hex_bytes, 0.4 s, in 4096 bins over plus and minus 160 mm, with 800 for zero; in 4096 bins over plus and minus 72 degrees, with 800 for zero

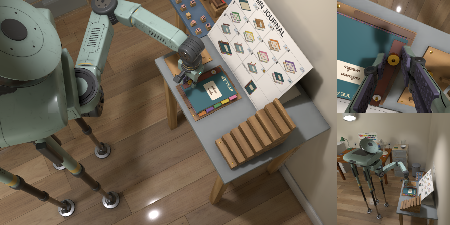R 39 1364 671, 0 100 0, -74 0 68, 27. Base. Camera 2198, -3 93 37, 100 3 0

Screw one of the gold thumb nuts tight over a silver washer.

7FF7FE7F37FD800255C56800800800
